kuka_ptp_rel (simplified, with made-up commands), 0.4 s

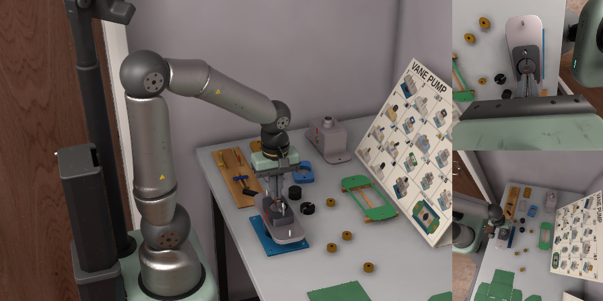R joints 4 -6 18 134 2 51 -77, 335 79 977, 1 0 -100, -100 1 -1, 3. Torso joints 462. Base. Camera -107 -1229 1993, 20 82 -54, 96 -27 -5

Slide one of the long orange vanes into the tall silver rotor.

PTP_REL {A1 -0.03, A2 0.62, A3 0.05, A4 0.62, A5 -0.21, A6 -1.23, A7 0.20}
GRIP(0.0)
